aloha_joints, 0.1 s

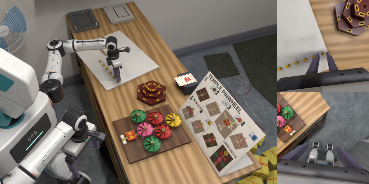R joints 121 7 -87 86 -60 98 -98, 372 32 236, 0 0 -100, 0 -100 0, 128. L joints 88 128 -84 102 91 -90 21, 145 661 51, 5 5 -100, 74 -68 0, 30. Torso joints 257. Base. Camera 782 -337 1160, -31 62 -73, 90 44 0
[1.539, 2.239, -1.474, 1.774, 1.582, -1.572, 0.363, 0.23, 2.110, 0.121, -1.514, 1.505, -1.040, 1.714, -1.703, 1.00, 0.257, 0.000, 0.000, 0.000]

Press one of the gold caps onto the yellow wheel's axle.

[1.540, 2.241, -1.484, 1.779, 1.579, -1.563, 0.367, 0.23, 2.110, 0.121, -1.515, 1.505, -1.040, 1.714, -1.703, 1.00, 0.257, 0.000, 0.000, 0.000]
